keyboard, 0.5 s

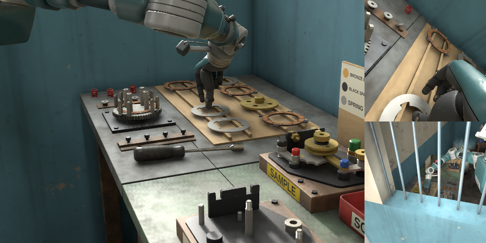R 47 385 1272, -2 100 7, -30 -7 95, 18, tips 15 24 125, 15 70 125, 6 43 74, -10 40 66, -21 39 59. Base. Camera 411, -1 33 94, 100 3 0

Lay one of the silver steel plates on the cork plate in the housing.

> f9 x1 thumb 0 3 0 index 0 -2 0
